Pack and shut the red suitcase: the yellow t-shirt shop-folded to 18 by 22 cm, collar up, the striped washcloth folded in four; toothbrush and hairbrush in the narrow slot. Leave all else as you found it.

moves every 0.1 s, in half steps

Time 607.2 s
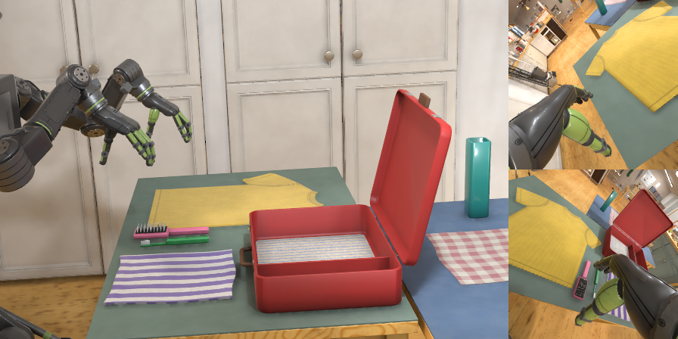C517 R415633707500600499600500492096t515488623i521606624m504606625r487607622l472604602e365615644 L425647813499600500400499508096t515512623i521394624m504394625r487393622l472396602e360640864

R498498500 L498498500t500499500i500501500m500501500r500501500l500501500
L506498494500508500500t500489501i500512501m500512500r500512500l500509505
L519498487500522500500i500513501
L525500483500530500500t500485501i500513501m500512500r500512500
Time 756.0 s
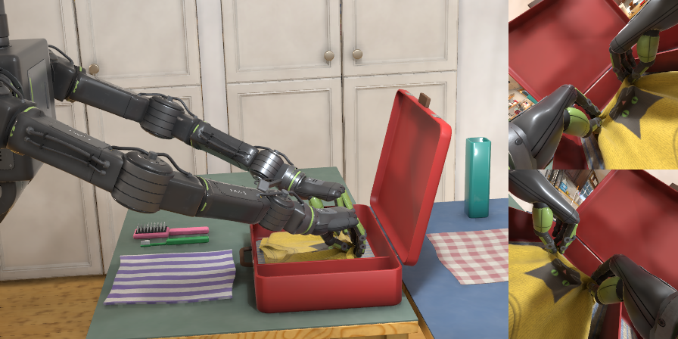C517 R541666634539589521579455543000t517548620i518563627m503553625r488549622l472552609e447605569 L540667664542589484417545533000t517463624i522448626m509448627r487453622l472451609e436608714

hold
R496498499
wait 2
Rt502522488i502475490m502493496r500501500l500501500 Lt502467484i496522490m496511494r500498500l500498500
R496498499t500506497i502486495m501501499r499508500l499507501 Lt500483493i498508496m496502496r500492500l497492501
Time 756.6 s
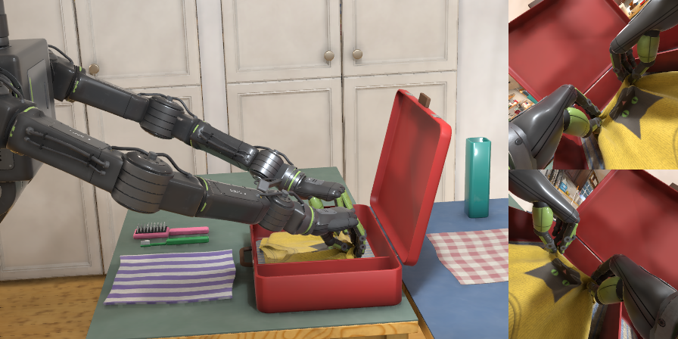C517 R541666634539589521579455543000t518548621i519563627m503554625r488550622l472552609e447605569 L539666664542589484417545533000t517463624i522448626m508448627r487453622l472451609e436608714

Rt497486503i501499498m501510500r500514501l500514501 L494498501t498502499i499491500m497491498r499483500l499485501
Rt495479503i499504498m500512500r500516500l500512500 Lt498510501i499486500m499486499r500486500l500484500
Rt495477504m500512501 Lt498513501i499484499m499487499r501492499
Rt498486502i500505500l501506499 Li499491498m499492500r501494500l501493499
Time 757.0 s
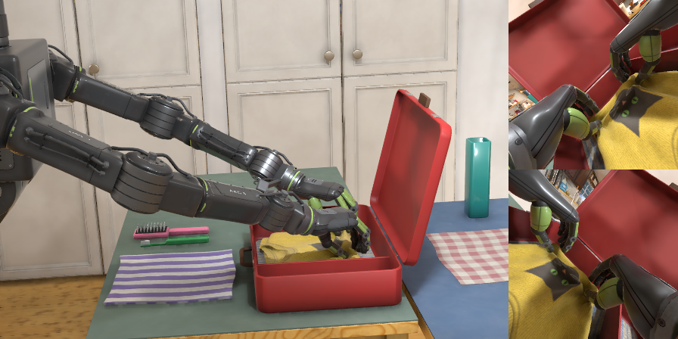C517 R541666634540589521579455543019t515530624i521565625m504565625r488565622l472565609e447605569 L539667664542589484417545533020t515470624i521435626m504435625r487438621l472434609e436609715

Rt500496500m500502500 Lt500504500i500498499m500498500
Rt501501500 Lt501500500i500502500
Rm500499500 Lt500499500
R494496501
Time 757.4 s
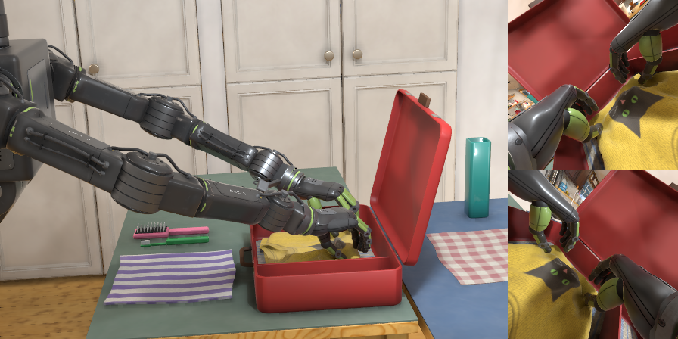C517 R541666634539589521579455543025t515527624i521567625m504567625r488567622l473569609e447605569 L539667664542589484417545533025t515473624i521433625m504433625r488434622l472431609e436609715

L494496499i500501500
hold
R496498499 L494498501
R494498499 L494498499
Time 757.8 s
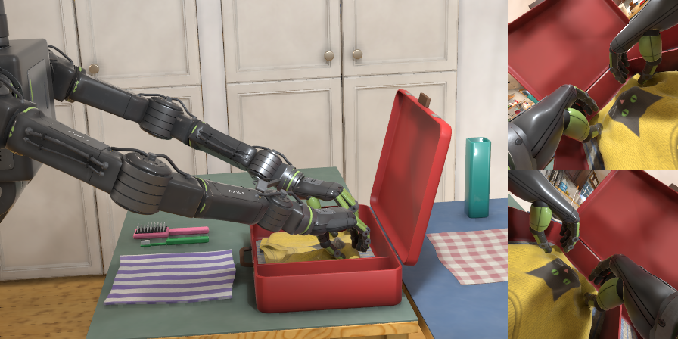C517 R540666634539589521579455543024t515527624i521567625m504567625r488567622l473569609e447605569 L539666664542589484417545533024t515473624i521434625m504433625r488434622l472431609e436609715

L494498499
hold
R496498499
L496496499
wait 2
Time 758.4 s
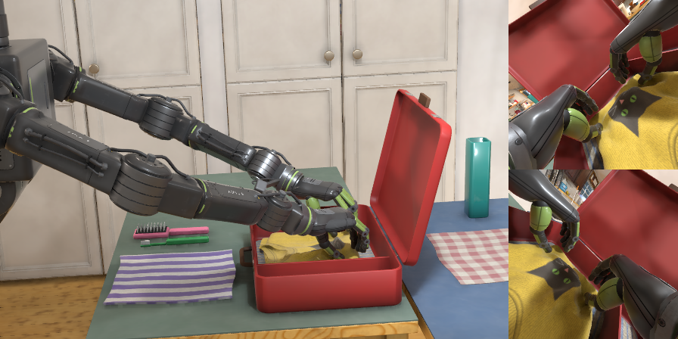C517 R540666634539589521579455543024t515527624i521567625m504567625r488567622l473569609e447606568 L538666664542589484417545533024t515473624i521434625m504433625r488434622l472431609e435609716

hold
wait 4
R498484502 L496484499
R498472502 L498472500
R498468500 L498468500
